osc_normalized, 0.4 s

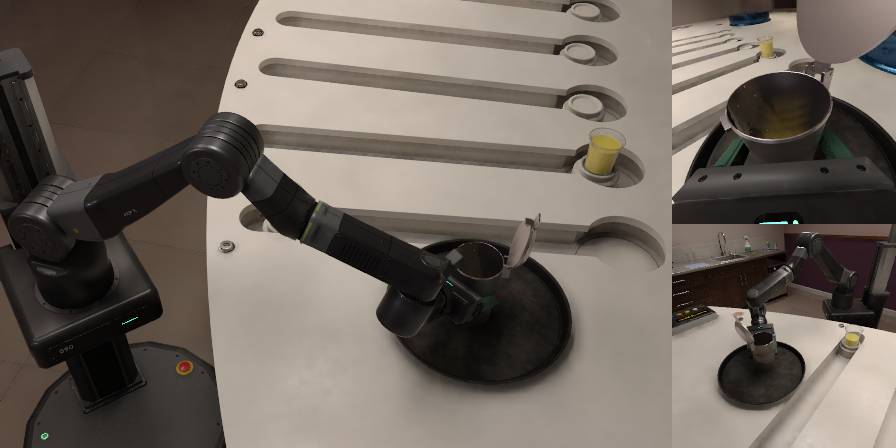R 545 611 80, -17 87 -46, 98 19 0, 86. Camera 1151 -82 1114, -60 38 -70, 54 84 0

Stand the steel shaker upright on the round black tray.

[0.006, 0.000, -0.006, 0.000, 0.003, -0.003, -1.00]
